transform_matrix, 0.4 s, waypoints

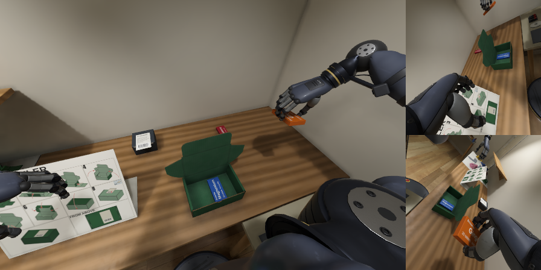R 342 -502 348, 17 -3 -98, 32 95 3, 51, tips 15 14 124, 21 80 125, 5 80 125, -13 74 122, -27 76 109. L 374 215 336, 2 -5 -100, -50 86 -5, 72, tips 15 -3 124, 21 -90 126, 4 -91 125, -13 -91 122, -28 -93 108. Base. Head -28 45. Camera 122 -38 665, 62 -33 -71, -47 -88 0
right matrix: -0.932 0.321 0.171 0.342 0.321 0.947 -0.031 -0.502 -0.171 0.026 -0.985 0.348; gripper: 0.051; thumb: 0.015 0.014 0.124; index: 0.021 0.080 0.125; middle: 0.005 0.080 0.125; ring: -0.013 0.074 0.122; little: -0.027 0.076 0.109
left matrix: -0.865 -0.501 0.023 0.374 -0.502 0.864 -0.045 0.215 0.003 -0.051 -0.999 0.336; gripper: 0.072; thumb: 0.015 -0.003 0.124; index: 0.021 -0.090 0.126; middle: 0.004 -0.091 0.125; ring: -0.013 -0.091 0.122; little: -0.028 -0.093 0.108
base: 0.000 0.000 0.000
head: -0.488 0.787

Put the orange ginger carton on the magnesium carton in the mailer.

right matrix: -0.956 0.248 0.157 0.311 0.249 0.968 -0.015 -0.437 -0.156 0.025 -0.987 0.218; gripper: 0.036; thumb: 0.016 0.025 0.123; index: 0.020 0.074 0.125; middle: 0.005 0.075 0.124
left matrix: -0.865 -0.501 0.023 0.374 -0.501 0.864 -0.045 0.214 0.003 -0.051 -0.999 0.336; gripper: 0.073; thumb: 0.015 -0.003 0.125
